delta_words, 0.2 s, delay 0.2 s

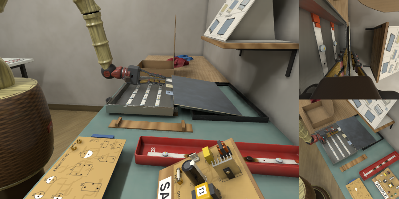R 61 253 905, 99 15 -9, 15 -99 0, 13. Base. Camera 300, 0 37 93, 100 0 0

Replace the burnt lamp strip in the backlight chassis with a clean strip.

R right 28 down 4 near 3 tipright 1 B500500500
